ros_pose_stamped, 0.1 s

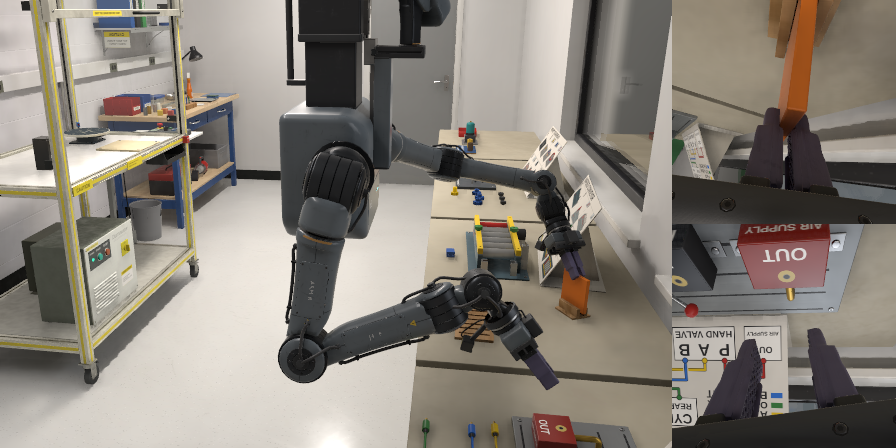R 450 -284 1000, 63 -9 -77, -4 99 -15, 40. L 622 345 960, 32 -63 -70, 89 46 0, 10. Base. Camera 235 -1415 1657, -15 94 -31, 99 16 0
right_pose: {position: {x: 0.4503, y: -0.2844, z: 0.9998}, orientation: {x: -0.044, y: 0.940, z: -0.065, w: 0.332}}
right_gripper: {position: 0.0398}
left_pose: {position: {x: 0.6224, y: 0.3453, z: 0.9595}, orientation: {x: 0.480, y: 0.789, z: -0.201, w: 0.328}}
left_gripper: {position: 0.0097}
base: {forward: 0.0000, left: 0.0000, turn_left: 0.000}

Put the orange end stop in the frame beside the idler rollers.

right_pose: {position: {x: 0.4505, y: -0.2835, z: 0.9997}, orientation: {x: -0.044, y: 0.940, z: -0.065, w: 0.332}}
left_pose: {position: {x: 0.6192, y: 0.3505, z: 0.9907}, orientation: {x: 0.464, y: 0.798, z: -0.195, w: 0.331}}
left_gripper: {position: 0.0002}
